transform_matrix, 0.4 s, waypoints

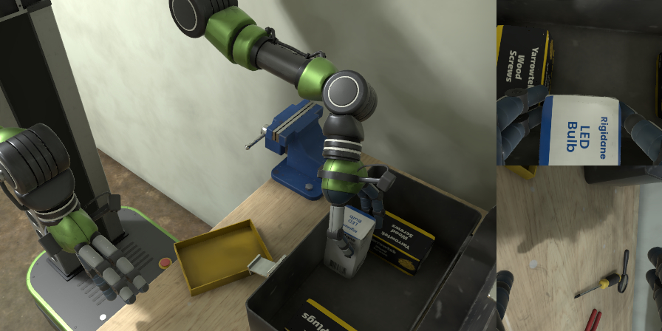R 596 -221 115, 76 0 -65, 65 0 76, 126, tips 0 -75 146, 12 74 147, -12 74 147. L 816 118 100, 42 0 -91, 0 -100 0, 62, tips 0 41 146, 12 -38 147, -12 -38 147. Camera 986 -370 713, -48 55 -68, 76 65 -1
right matrix: 0.002 0.651 0.759 0.596 1.000 -0.003 0.000 -0.221 0.003 0.759 -0.651 0.115; gripper: 0.126; thumb: 0.000 -0.075 0.146; index: 0.012 0.074 0.147; middle: -0.012 0.074 0.147
left matrix: 0.906 0.002 0.423 0.816 0.001 -1.000 0.002 0.118 0.423 -0.001 -0.906 0.100; gripper: 0.062; thumb: 0.000 0.041 0.146; index: 0.012 -0.038 0.147; middle: -0.012 -0.038 0.147

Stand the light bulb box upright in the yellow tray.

right matrix: 0.002 0.651 0.759 0.597 1.000 -0.003 0.001 -0.221 0.003 0.759 -0.651 0.115
left matrix: 0.906 0.002 0.423 0.816 0.002 -1.000 0.002 0.118 0.423 -0.001 -0.906 0.107; gripper: 0.042; thumb: 0.000 0.025 0.143; index: 0.012 -0.026 0.145; middle: -0.012 -0.026 0.146
